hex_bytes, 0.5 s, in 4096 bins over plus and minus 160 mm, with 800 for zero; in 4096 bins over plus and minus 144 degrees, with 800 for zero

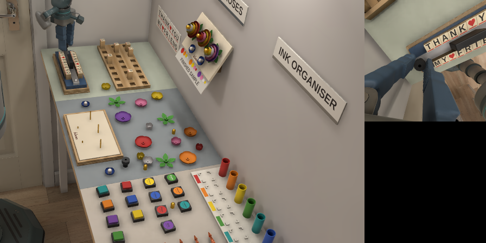R -347 969 1624, 1 100 0, -41 0 -91, 24. Base. Camera 1886, 8 62 78, 99 -13 0

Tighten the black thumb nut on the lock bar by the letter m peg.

7827C48017FF802AECFFF800800800
